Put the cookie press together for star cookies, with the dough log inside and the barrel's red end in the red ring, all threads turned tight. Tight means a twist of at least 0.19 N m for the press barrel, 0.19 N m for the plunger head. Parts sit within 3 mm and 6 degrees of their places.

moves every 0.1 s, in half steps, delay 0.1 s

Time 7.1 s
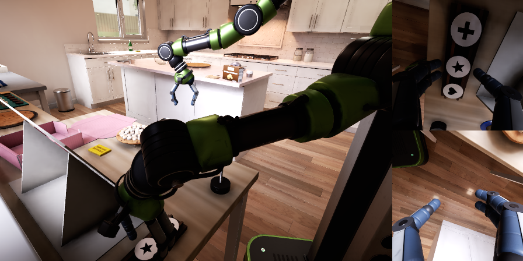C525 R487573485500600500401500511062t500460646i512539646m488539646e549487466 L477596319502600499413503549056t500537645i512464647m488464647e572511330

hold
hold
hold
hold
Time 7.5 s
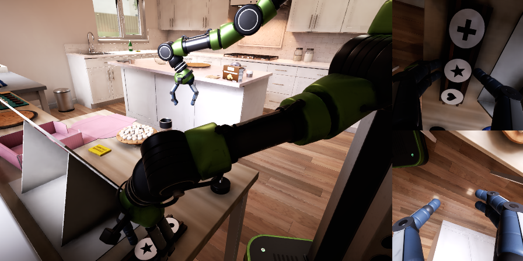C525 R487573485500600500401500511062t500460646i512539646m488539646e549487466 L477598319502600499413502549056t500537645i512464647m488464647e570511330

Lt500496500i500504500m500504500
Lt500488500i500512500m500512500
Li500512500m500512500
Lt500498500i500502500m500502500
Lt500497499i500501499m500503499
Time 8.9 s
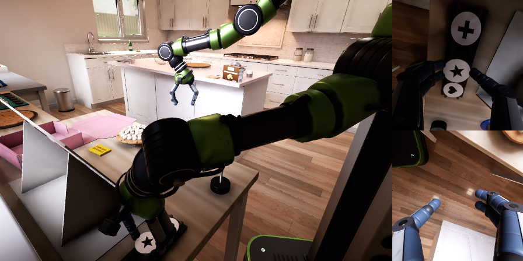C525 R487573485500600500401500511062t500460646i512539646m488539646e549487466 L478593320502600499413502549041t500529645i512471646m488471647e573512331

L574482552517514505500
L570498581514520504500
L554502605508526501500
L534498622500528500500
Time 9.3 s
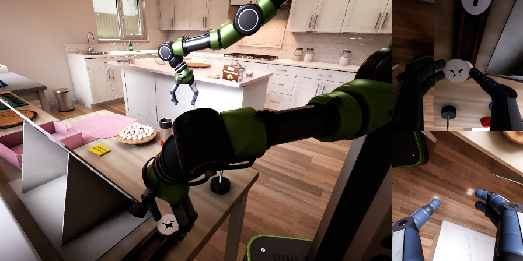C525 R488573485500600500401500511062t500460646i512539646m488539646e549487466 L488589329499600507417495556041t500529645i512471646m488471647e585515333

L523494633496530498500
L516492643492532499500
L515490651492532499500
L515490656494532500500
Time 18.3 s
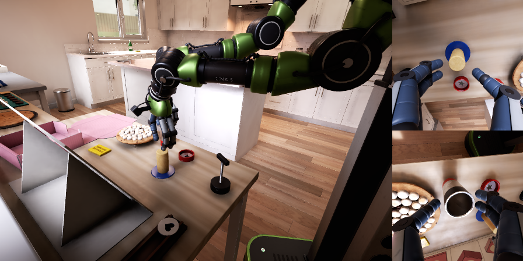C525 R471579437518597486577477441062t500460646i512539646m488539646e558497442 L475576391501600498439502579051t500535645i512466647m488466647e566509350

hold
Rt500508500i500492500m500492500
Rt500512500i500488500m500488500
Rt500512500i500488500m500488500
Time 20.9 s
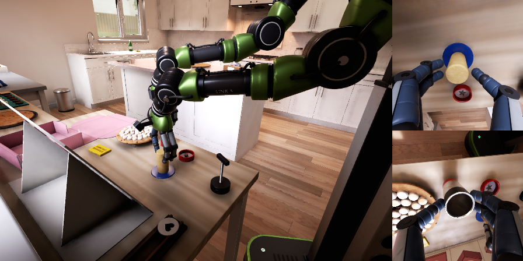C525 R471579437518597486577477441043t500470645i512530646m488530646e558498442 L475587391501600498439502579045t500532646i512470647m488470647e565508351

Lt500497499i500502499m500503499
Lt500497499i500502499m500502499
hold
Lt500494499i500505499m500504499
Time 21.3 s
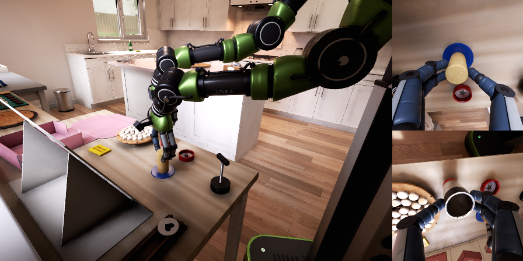C525 R471579437518597486577477441043t500470645i512530646m488530646e558498442 L475587391501600498439502579032t500525645i512475646m488476646e565508351

Lt500495499
hold
hold
R503480499 L502482501
R502460501 L506464502500502500500
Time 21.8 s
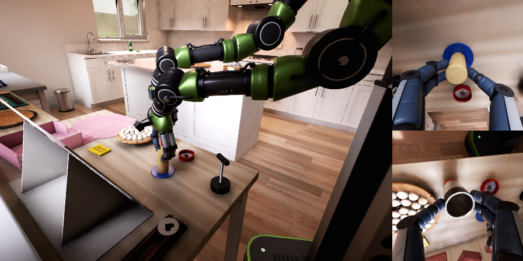C525 R471579437518597486577477441043t500470645i512530646m488530646e558498442 L475587391501600498439502579030t500524645i512477646m488477646e565508351

R502430501 L516446518500506500500
R502408501 L534442538501514498500
R503386499 L554452564501522498500
R502370501 L571470579499528497500
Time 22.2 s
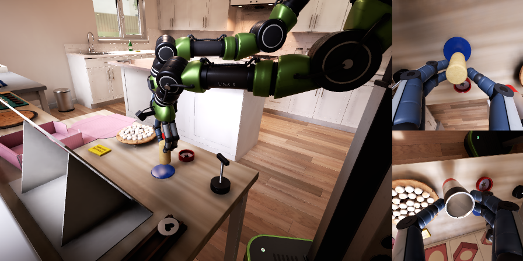C525 R471568437518597486577477441043t500470645i512530646m488530646e561499442 L478579394501600498442502582029t500523645i512477646m488478646e567509351

R500360500 L575488585498530499500
R500356500 L570500581500528500500
R503362499 L557506565500522500500
R503374499501498498500 L543506548501516498500
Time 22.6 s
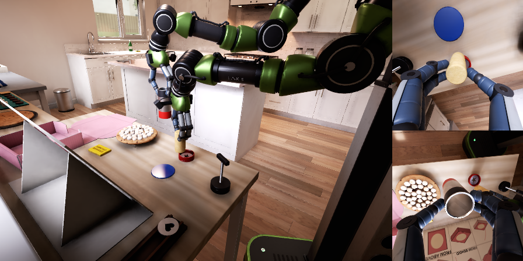C525 R471545437517597486577478441043t500470645i512530646m488530646e561500442 L489577408501600497457503590028t500523645i512477646m488478646e573511354

R503400497 L526502526
R503426497
R503456499 L506498502
hold
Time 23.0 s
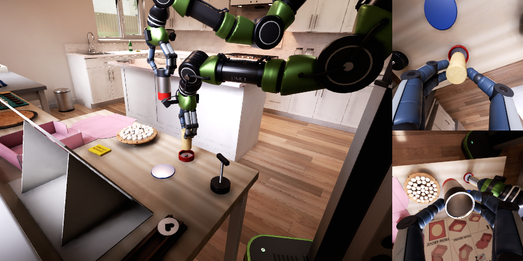C525 R471529437518597486578478441043t500470645i512530646m488530646e558497442 L493578413502600497462503592028t500523645i512477646m488478646e574511355

L503498499502500501500
hold
hold
hold
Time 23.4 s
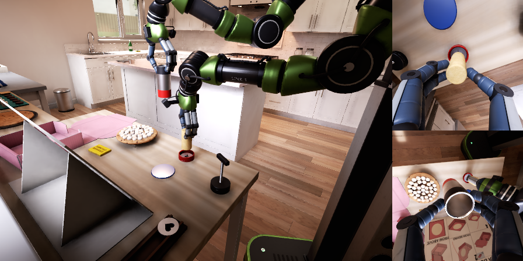C525 R471528437518597486578477441043t500470645i512530646m488530646e557496442 L494578413501600498462503592028t500523645i512477646m488478646e574511355

L500510500499500497500
L498522499500500496500
L498532499
L499534497
R503498499 L503534499
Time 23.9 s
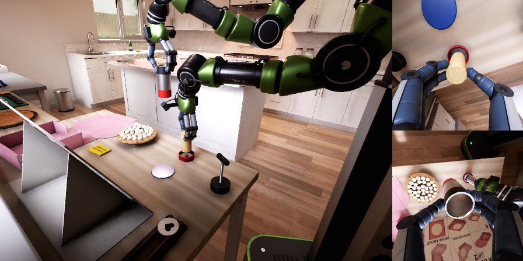C525 R471528437518597486578477441043t500470645i512530646m488530646e557496442 L493581413503600497462504592028t500523645i512477646m488478646e572510356

L503528499
L504518500
hold
hold
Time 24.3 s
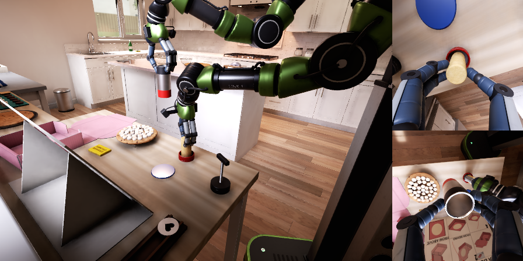C525 R471528437518597486578477441043t500470645i512530646m488530646e557496442 L493586413504600498462504592028t500523645i512477646m488478646e571510356

hold
Lt500498500i500502500
Lt500499500i500501500m500501500
Lt500501500i500499500m500499500
Lt500502500i500498500m500497500
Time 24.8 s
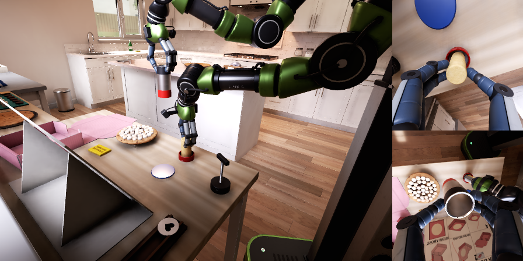C525 R471528437518597486578477441043t500470645i512530646m488530646e557496442 L493587413503600498462504592028t500523645i512477646m488478646e571510356

Lt500504500i500496500m500496500
Lt500505500i500495500m500495500
Rt500511498m500489497 Lt500508500i500492500m500492500
Lt500507500
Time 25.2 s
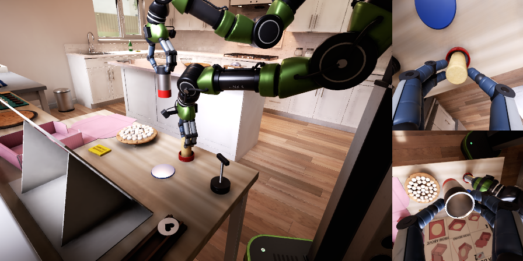C525 R471528437518597486578477441043t500470645i512530646m488530646e557496442 L493587413503600498462504592036t500527645i512474646m488474646e571510356

hold
hold
Lm500499500
hold
hold
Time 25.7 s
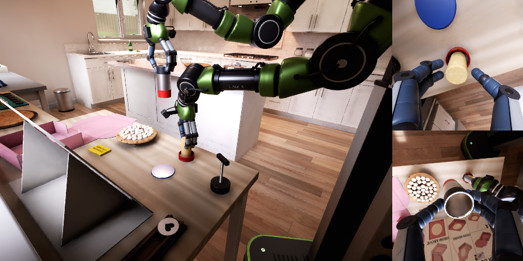C525 R471528437518597486578477441043t500469645i512529646m488529646e557496442 L493587413503600498462504592049t500534645i512467646m488468646e571510356

L501480498t500509500i500491500m500491500
L501458498t500511500i500490500m500489500
L503434499501502503500t500509500i500491500
R503500497 L507426499502508510500
R512508488500492500500 L517448496511522531500
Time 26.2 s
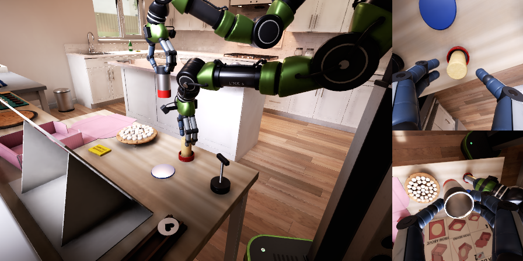C525 R471528437518597486578477441043t500469645i512529646m488529646e557496442 L493581413503600498462503592067t500543645i512459646m488459646e573510355

R523522475500482500500 L525480493518534551500
R541542454500466500500 L536512487521544569500
R555562436500454500500 L540528486520548578500
R567576422499442502500t500513497m500491498 L538536486515544578500
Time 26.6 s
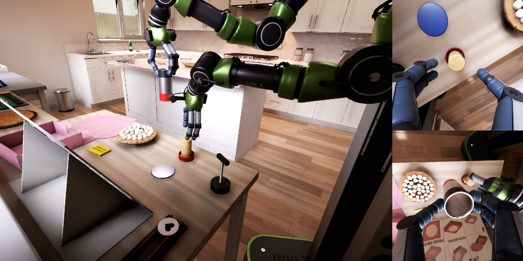C525 R474531434520597488582477448043t500469645i512529646m488529646e560499441 L495576412480598507478489597069t500544645i512457646m488457646e585515348

R572586415499436502500 L535540489510538574500
R571584419499436502500 L528540490506532568500
R566578426500442500500 L525540491502526562500
R552562442499454502500 L521538491498522558500
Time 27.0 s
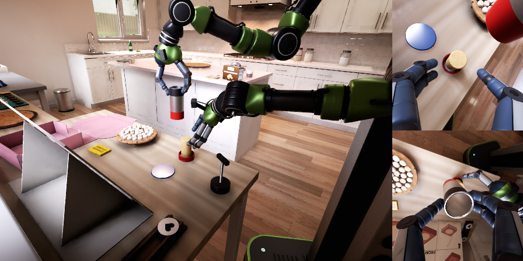C525 R485545421522597496595478479043t500469645i512529646m488529646e572506438 L500582411445580523509479597069t500544645i512457646m488457646e601517339

R540546456499466502500 L519538491494518556500
R525526476497480501500 L516534492490516554500
L516534492489514552500
L515530495488510549500
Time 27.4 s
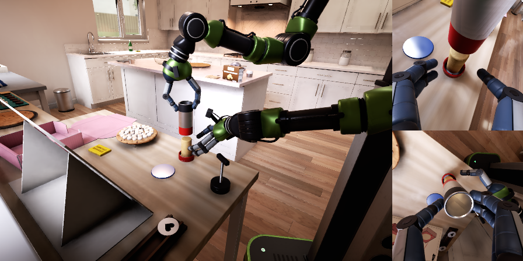C525 R492554413522598501598478502043t500469645i512529646m488529646e579509437 L503588410425560529526487596069t500544645i512457646m488457646e606517336

L512528496486508548500
L513526501485508546500
L512524498485506541500
R503498499 L511518500486504533500
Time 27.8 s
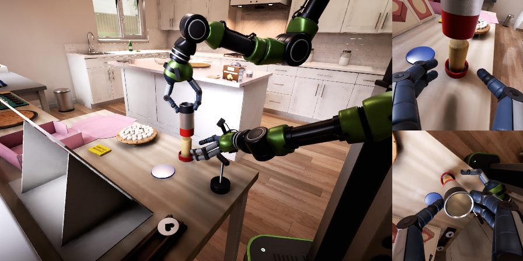C525 R493554412522598500597478503043t500469645i512529646m488529646e580509437 L505592409413540529533503594069t500544645i512457646m488457646e604517337

L507512499489502526500
hold
L503502499497502507500
L502500501
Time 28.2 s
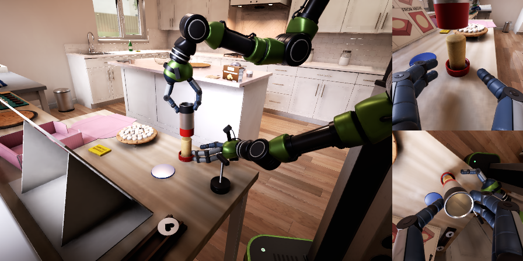C525 R493554412522598500597478503043t500469645i512529646m488529646e580509437 L506595409408527529533514593069t500544645i512457646m488457646e601517340

hold
hold
hold
R504514502504500502500 L489504506m500501500
R503530503507500503500 L476510512499498502500
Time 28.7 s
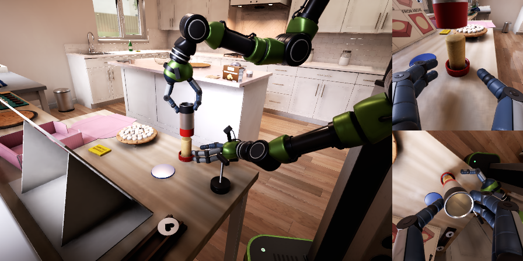C525 R493554412522598500597478503043t500469645i512529646m488529646e580509437 L506595409408526529534515593069t500544645i512457646m488457646e601517340

R503546503 L459518515
R501552503 L451522519
R502558501 L452520517
R504560502 L460516514
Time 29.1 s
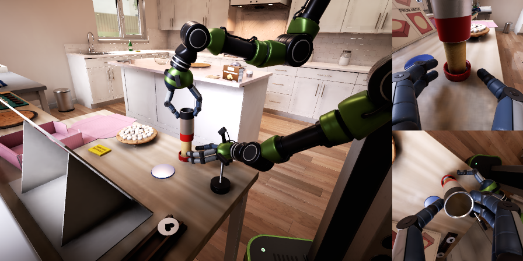C525 R493561413521598503598479502043t500469645i512529646m488529646e581510437 L500598411408525528533516593069t500544645i512457646m488458646e593516345

R504556502 L477510508
R504548500
R504532500 L499500502
hold
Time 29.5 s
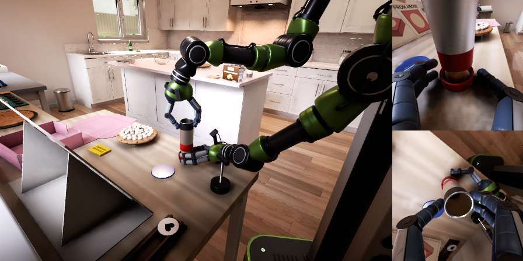C525 R493571413521598503598479502043t500469645i512529646m488529646e581510437 L495600413408526528533515593069t500544645i512457646m488458646e584514351

hold
hold
hold
hold
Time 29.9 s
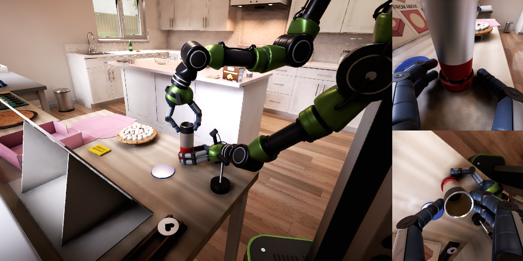C525 R493573413521598503598479502043t500469645i512529646m488529646e581510437 L495600413408526528533515593069t500544645i512457646m488458646e583514351

R502506501 Lt500496500i500504500m500505500
R503514499 Lt500490500i500505500
R503522499 Lt500495500i500505500m500505500
R503520499 L503498499t500495500i500505500m500505500
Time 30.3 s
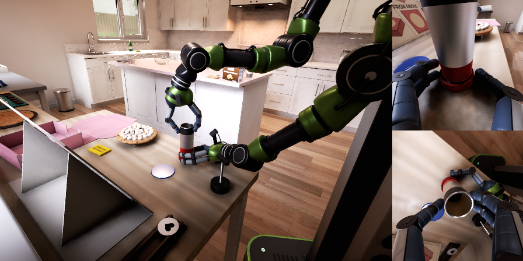C525 R493574413521598503598479502043t500469645i512529646m488529646e581510437 L495600413408526528533516593060t500538645i512461646m488461646e583514351

R502514501 Lt500496500i500505500m500505500
Li500505500m500505500
Lt500495499i500503500m500503500
Lt500487497i500508499m500509499
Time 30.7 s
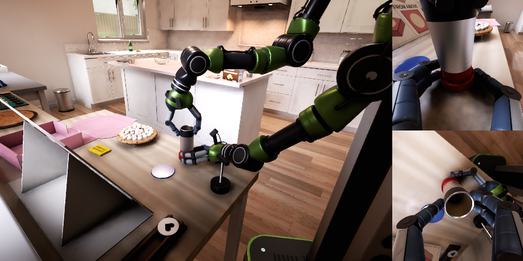C525 R493576413521598503598479502043t500469645i512529646m488529646e581510437 L495600413408526528533516593053t500536646i512466646m488464646e583514351

Lt500480494i500513497m500515497
Lt500482496i500512498
hold
Rt500512498i500489497 Lt500485497i500510498m500513498
R502502501500514500500t500518495i500485495m500486497 Lt500487498i500509499m500512498
R504502502500538500500t500521494i500482494m500484496 Lt500488498i500508499m500511498
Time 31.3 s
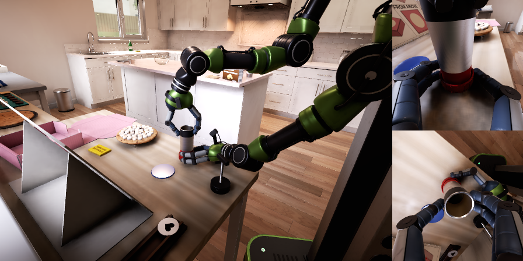C525 R493576413521598503598479502042t500470645i512529646m488529646e581510437 L495600413408526528533515593050t500534645i512467646m488465646e583514351

R505502504500574500500t500522494m500483496 Li500507499
R505502504500608500500i500482495 Lt500489499m500510499
R507502505500632500500
R507502505500644500500
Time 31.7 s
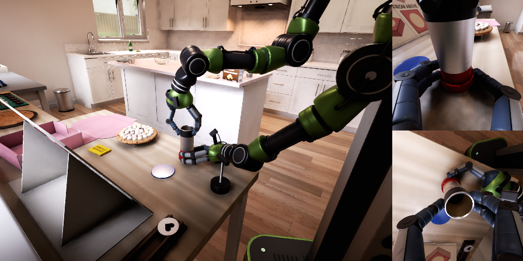C525 R493576413521598496593479470041t500470645i512529646m488529646e580509436 L495600413408526529533515593051t500534645i512467647m488465646e583514351

R507502503500648500500 Lt500490499i500506499m500509499
R507502503501648498500
R508502501501648498500 Lt500492499
R508502501501648498500 Li500506499m500508499
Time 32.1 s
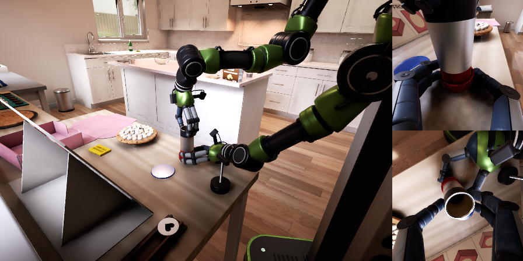C525 R493577413510598481541479411041t500470645i512529646m488529646e577508435 L495600413408526529533515593051t500534645i512467647m488465646e584514351

R508502501501648498500 Lt500493499i500505499
R507502499499648497500
R507502499498648499500
R507502499495648502500 Lm500508499
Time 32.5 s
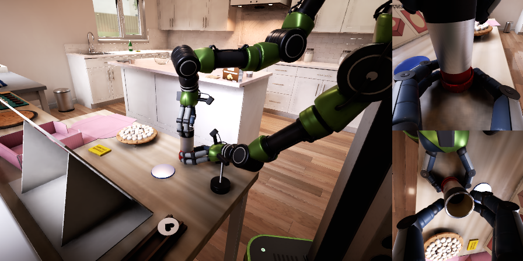C525 R494577413492598480461478410041t500470645i512529646m488529646e573506434 L495600413408526528533515593051t500534645i512466647m488464647e584514351

R505502498495648502500
R503502497496648498500
R502502496498648495500
R502502496498648495500
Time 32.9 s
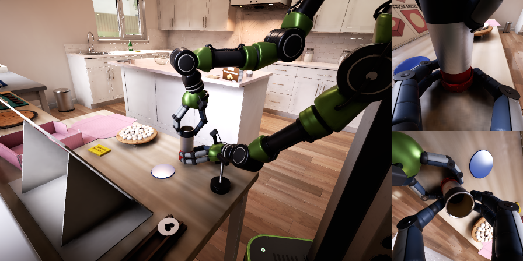C525 R494577413478597491408476470042t500470645i512529646m488529646e573506435 L495600413408526529533515593051t500534645i512466647m488464647e583514351

R502502496497648497500
R502502496498648499500
R501502498497650501500
R501502498497650501500
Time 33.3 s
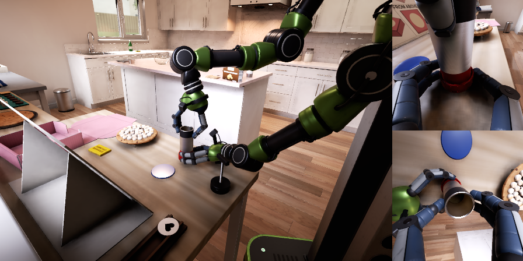C525 R494577412481598510416478549041t500470645i512529646m488529646e573506437 L495600413408526529533515593051t500534646i512466647m488464647e583514351

R500502500497650501500
R500502500499648502500
R499504502499648502500
R499504502499648502500
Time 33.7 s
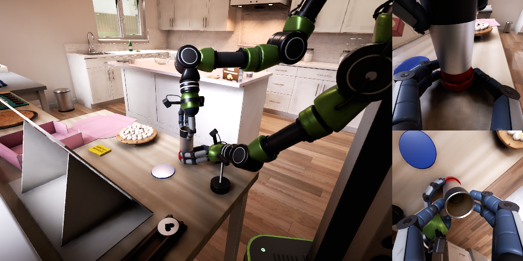C525 R494577412494598521482479596041t500470645i512529646m488529646e577508438 L495600413408526529533515593052t500534646i512466647m488464647e583514351

R499504502499640502500
R501502503501622503500
R501502503501590503500
R502502501501552503500
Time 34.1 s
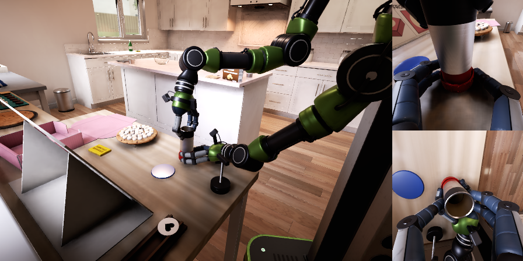C525 R493577412511598518556479580041t500470645i512529646m488529646e580510438 L495600413408526529533515593051t500535646i512467647m488465647e583514351

hold
R504502502
hold
R504502502500502500500
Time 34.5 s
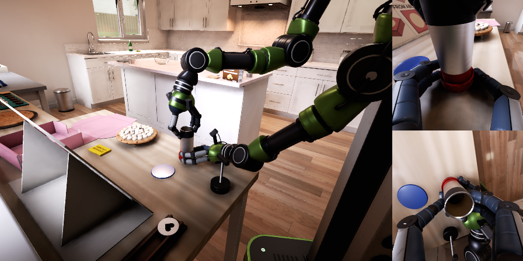C525 R493577412514598515573480565041t500470645i512529646m488529646e581510438 L495600413408526529533515593051t500535646i512467647m488465647e583514351

hold
hold
R504502502501500498500t500516496i500486496m500487497
R506502502t500505499i500495499m500495499
R506502500502494496500t500499500i500501500m500501500
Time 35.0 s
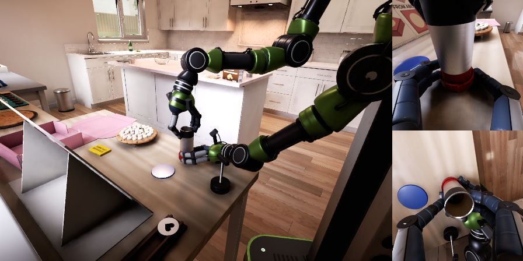C525 R493577412514598515573479565042t500470645i512529646m488529646e581510438 L495600413408526529533515593051t500535646i512467647m488465647e583514351

R506502500502482496500t500498500i500502500m500502500
R506500500502458496500t500498500i500503500m500503500
R506500500502430496500t500497500i500504500m500504500
R507498499500398496500t500494500i500506500m500506500
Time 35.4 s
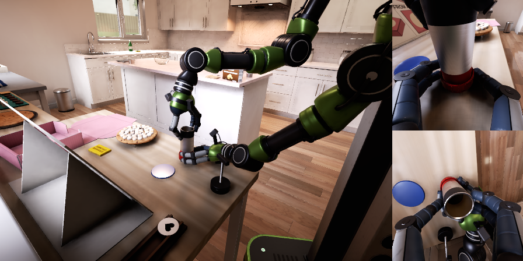C525 R494577413513597518563478574048t500466645i512531646m488531646e581510438 L495600413408526528533515593051t500535646i512467647m488465646e584514351

R507498499500376496500t500494500
R507498499499362497500t500495501i500504501
R507498499498358499500t500498501
R507498499498358499500t500501500
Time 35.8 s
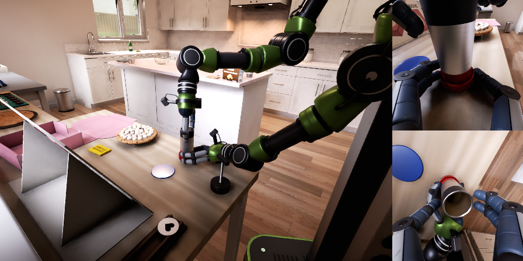C525 R494577413500597524500476597060t500460645i512537646m488536646e578509438 L495600413408526528533515593051t500535646i512467647m488465646e584514351

R504498500498358499500m500501501
R504498502499358497500
R506498502501356498500
R505498504500356500500
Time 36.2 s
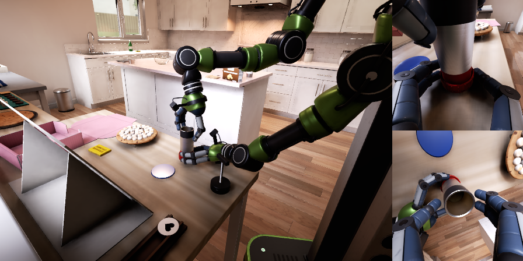C525 R495577413483597516428477566059t500461645i512538647m488537647e575507437 L495600413408526528533515593051t500535646i512467647m488465646e584514351

R505498504500356500500
R503498503501358503500
R503498503501358503500
R503500503502358501500
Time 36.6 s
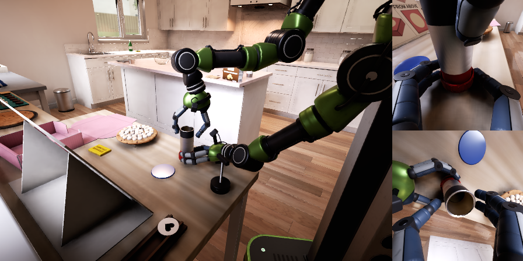C525 R494577413475597498403475492059t500462645i512538647m488537647e574507436 L495600413408526528533515593051t500535646i512467647m488465646e584514351

R501500503503358497500
R499498502504356495500
R499498502504356495500
R499498502503356497500
